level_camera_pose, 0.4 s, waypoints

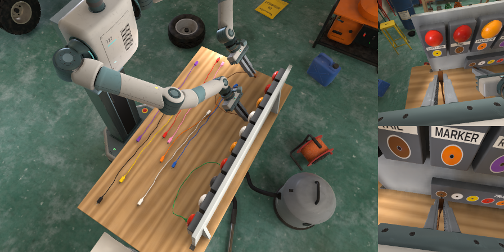R 292 1365 759, 61 70 -37, -52 0 -85, 14. L 317 1222 952, 60 71 -37, -53 0 -85, 14. Base. Camera 1446, -2 89 46, 100 2 0
R573841440561570463448500415014 L579806488560571463447500415014 B500500500

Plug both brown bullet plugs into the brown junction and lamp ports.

R575841439560571463448500415000 L579806488560571463447500415000
